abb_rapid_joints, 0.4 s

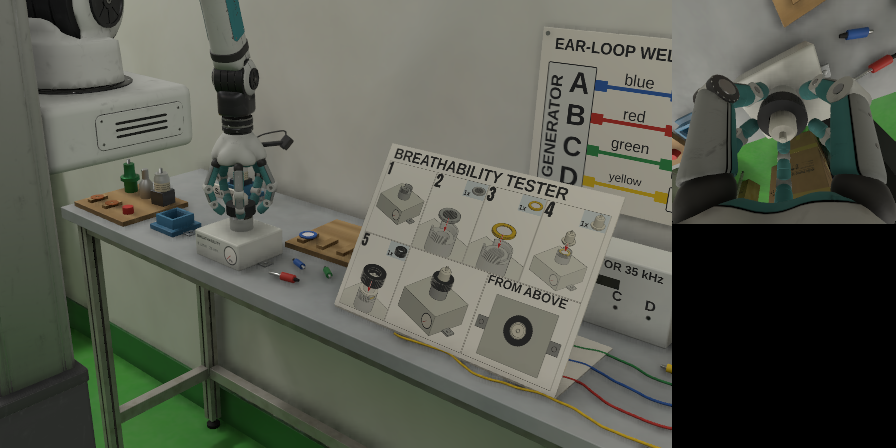R joints -26 52 107 -1 20 -166, 492 213 105, 0 0 -100, -97 -22 0, 65, tips 0 -41 147, 39 -13 147, 24 33 147, -24 33 147, -39 -12 147. Torso joints 871. Camera -411 -922 624, 67 65 -36, 70 -72 0
MoveAbsJ [-26.3,52.3,107.4,-0.5,20.3,-166.1], vmax, fine, tool0;
g_MoveTo 65.3;
Set_thumb [0.0,-40.9,146.7];
Set_index [38.8,-12.8,146.5];
Set_middle [23.8,32.6,146.6];
Set_ring [-24.2,32.8,147.0];
Set_little [-39.3,-12.4,147.0];
Set_torso [871.2];

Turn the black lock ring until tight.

MoveAbsJ [-26.4,52.4,107.4,-0.5,20.3,-165.4], vmax, fine, tool0;
g_MoveTo 54.9;
Set_thumb [0.0,-35.6,146.7];
Set_index [33.8,-10.8,146.5];
Set_middle [20.8,28.6,146.6];
Set_ring [-20.2,27.8,147.0];
Set_little [-33.1,-10.9,147.0];
